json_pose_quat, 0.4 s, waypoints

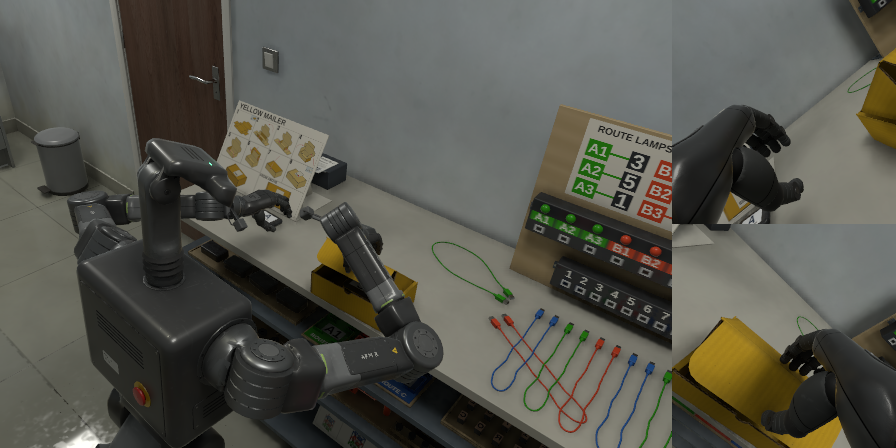R 524 -27 1012, 12 2 -99, 97 19 12, 61, tips 15 10 125, 21 86 125, 4 85 125, -13 85 122, -28 88 109. L 519 242 1001, 56 -12 -82, -81 16 -57, 42, tips 15 -19 124, 21 -75 125, 4 -75 125, -12 -76 122, -28 -78 109. Base. Camera -350 -652 1805, 66 52 -54, 66 -75 7
{"right": {"position": [0.524, -0.027, 1.012], "rotation": [0.040, 0.635, 0.770, 0.048], "gripper": 0.061, "thumb": [0.015, 0.010, 0.125], "index": [0.021, 0.086, 0.125], "middle": [0.004, 0.085, 0.125], "ring": [-0.013, 0.085, 0.122], "little": [-0.028, 0.088, 0.109]}, "left": {"position": [0.519, 0.242, 1.001], "rotation": [0.187, -0.603, 0.740, -0.233], "gripper": 0.042, "thumb": [0.015, -0.019, 0.124], "index": [0.021, -0.075, 0.125], "middle": [0.004, -0.075, 0.125], "ring": [-0.012, -0.076, 0.122], "little": [-0.028, -0.078, 0.109]}, "base": [0.000, 0.000, 0.000]}

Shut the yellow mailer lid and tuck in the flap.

{"right": {"gripper": 0.063, "thumb": [0.015, 0.008, 0.125], "index": [0.021, 0.088, 0.125], "middle": [0.004, 0.086, 0.125], "ring": [-0.013, 0.086, 0.122]}, "left": {"position": [0.518, 0.242, 1.001], "thumb": [0.015, -0.018, 0.124], "index": [0.021, -0.076, 0.125], "ring": [-0.012, -0.078, 0.122], "little": [-0.027, -0.077, 0.109]}}
